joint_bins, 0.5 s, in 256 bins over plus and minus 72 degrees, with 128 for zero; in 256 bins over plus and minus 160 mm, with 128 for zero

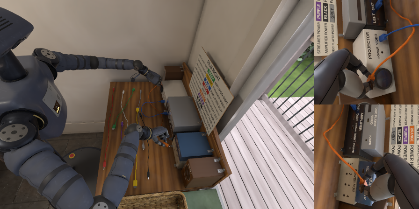R joints 74 52 -91 115 23 -61 24, 588 -212 141, 46 -46 -76, 72 70 2, 2, tips 15 34 124, 16 57 126, 7 45 63, -10 43 56, -22 42 51. L joints 49 42 -47 79 57 -43 -52, 708 284 110, 57 29 -77, -46 89 -1, 2, tips 16 -33 124, 16 -54 125, 7 -45 63, -10 -43 56, -22 -42 51. Torso joints 707. Base. Camera 375 -559 870, 26 63 -74, 95 -29 9

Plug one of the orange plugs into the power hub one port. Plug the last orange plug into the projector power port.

129 130 119 120 138 167 98 1 128 128 128 128 128 128 128 128 128 128 128 128 128 128 128 129 122 127 115 170 123 68 0 128 128 128 128 128 128 128 128 128 128 128 128 128 128 128 128 128 128 128
